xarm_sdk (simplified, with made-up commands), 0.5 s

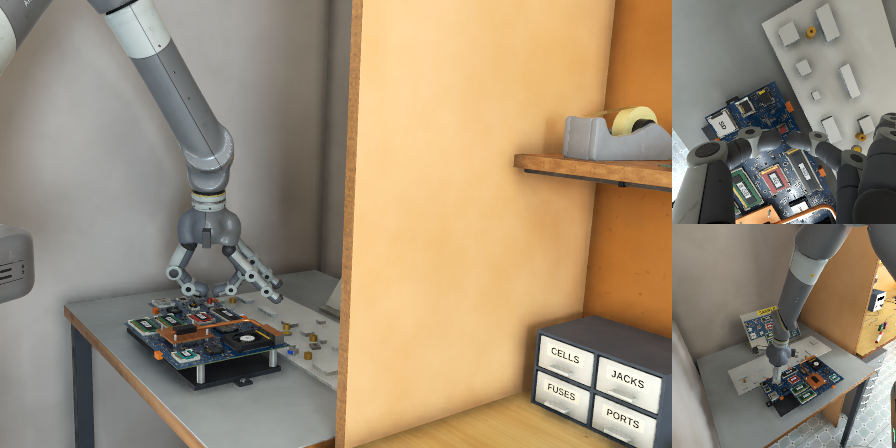R 568 -65 68, 16 9 -98, 50 -87 0, 6, tips 0 -16 158, 30 123 159, 0 13 160, -30 122 159. Base. Camera -464 -777 437, 90 40 -18, 41 -91 4
arm.set_servo_cartesian([567.8, -65.3, 67.7, 180.0, -10.6, 30.0])
arm.set_gripper_position(32)
arm.move_thumb(0.0, -15.6, 157.9)
arm.move_index(30.3, 122.6, 158.9)
arm.move_middle(0.0, 13.4, 159.9)
arm.move_ring(-30.3, 122.3, 159.2)
base.move(0.0, 0.0, 0.0)

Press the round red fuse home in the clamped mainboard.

arm.set_servo_cartesian([570.6, -63.4, 67.9, 179.9, -0.4, 30.4])
arm.set_gripper_position(0)
arm.move_thumb(0.0, -11.9, 157.5)
arm.move_index(30.3, 122.4, 158.6)
arm.move_middle(0.0, 8.5, 159.9)
arm.move_ring(-30.3, 122.9, 158.5)
base.move(0.1, 0.0, 0.0)
